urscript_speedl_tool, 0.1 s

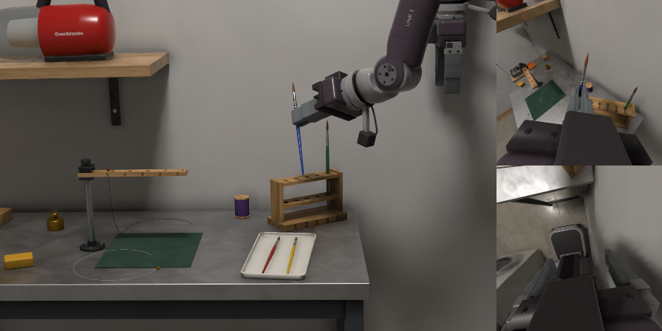R 376 233 1584, 0 100 0, 6 0 100, 94. L 90 280 1526, -71 42 57, 71 36 61, 4. Camera 510, -1 24 97, 100 3 0

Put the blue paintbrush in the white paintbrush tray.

speedl(in_tool([0.000, 0.000, 0.000, 0.00, 0.00, 0.00]), a=5) # right
rq_move(0) # right
speedl(in_tool([-0.097, -0.025, -0.018, -0.04, -0.55, 0.45]), a=5) # left
rq_move(255) # left
